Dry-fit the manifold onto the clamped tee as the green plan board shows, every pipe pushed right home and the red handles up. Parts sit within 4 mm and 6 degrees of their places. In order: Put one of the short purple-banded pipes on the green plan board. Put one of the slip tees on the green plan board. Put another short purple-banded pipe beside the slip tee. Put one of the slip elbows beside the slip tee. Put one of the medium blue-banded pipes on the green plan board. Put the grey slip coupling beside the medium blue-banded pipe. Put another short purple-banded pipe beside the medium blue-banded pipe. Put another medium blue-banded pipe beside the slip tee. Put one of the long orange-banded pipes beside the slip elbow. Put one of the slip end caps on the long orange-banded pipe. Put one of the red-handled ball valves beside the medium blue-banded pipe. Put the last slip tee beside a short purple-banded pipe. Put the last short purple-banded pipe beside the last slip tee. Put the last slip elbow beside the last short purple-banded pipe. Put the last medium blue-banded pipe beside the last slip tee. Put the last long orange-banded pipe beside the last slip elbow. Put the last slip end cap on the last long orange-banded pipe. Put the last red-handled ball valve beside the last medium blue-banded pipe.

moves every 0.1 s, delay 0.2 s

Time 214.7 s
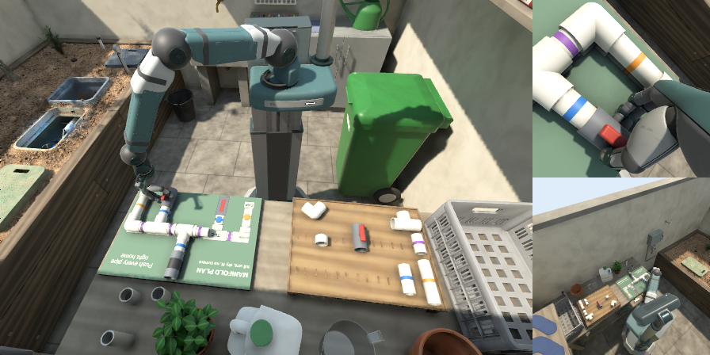C552 R397703380560580494421560508036t515522624i524572625m507573625e438575412

Rt499491500i500500501m500500501
Rt499492500i500501500m500499500
Rt499492500i500500499m500499500
Rt499492499i500500499m500500499
Rt499493500
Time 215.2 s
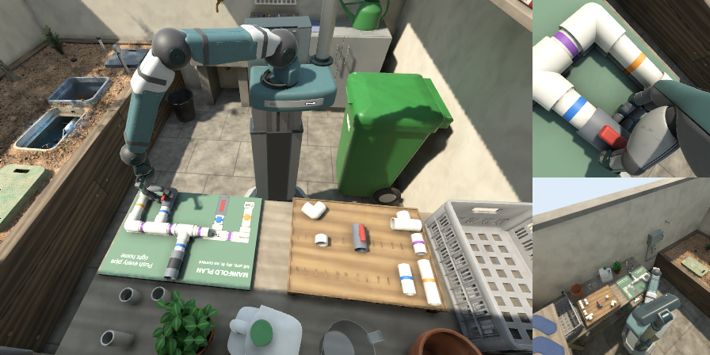C552 R397703380560580494421560508041t514517624i524573626m507573626e438575412

hold
hold
Rt500498500
Rt500498500
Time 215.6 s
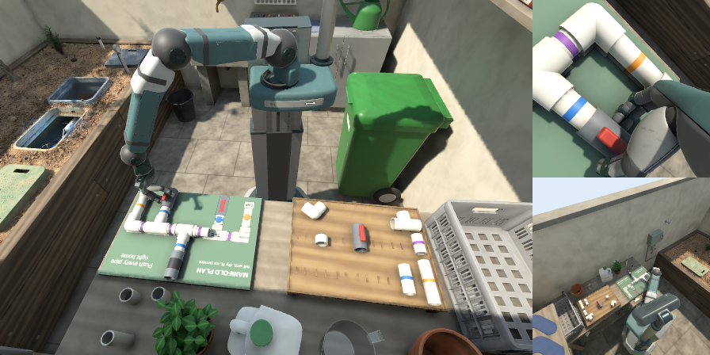C552 R397703380560580494421560508049t513509624i524573625m507573625e438575412

hold
Rt499498500
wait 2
R499500500
R497499500
R496497501
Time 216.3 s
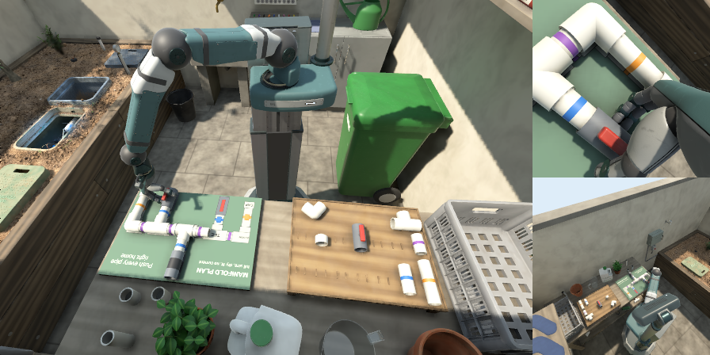C552 R397703380560580494421560508052t512505624i524573625m507573625e438575412

R496494501
R497489503
R498484505t500499500
R501479508
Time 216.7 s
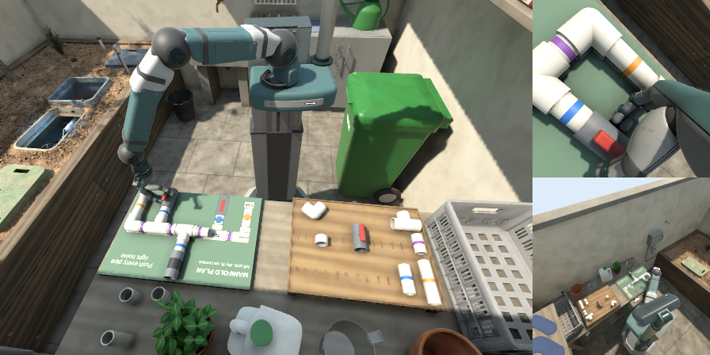C552 R396701380560580494421560508052t512505624i524573625m507573625e437574413

R503477509
R503485507
R501494503
R500500500
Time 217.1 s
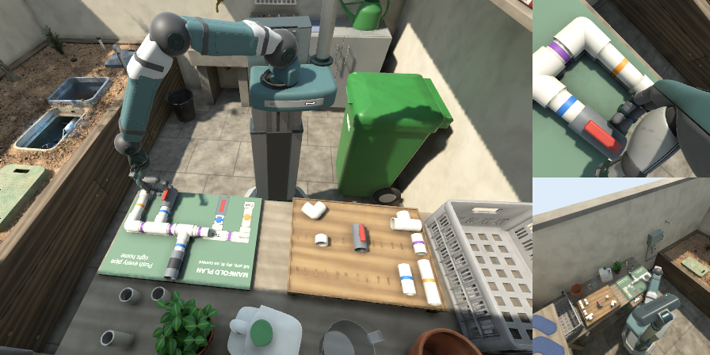C552 R396693383560580493420560508053t512505624i524573625m507573625e439567415

hold
hold
hold
Rt501501500i500507500m500507500
Rt502501500m500508500
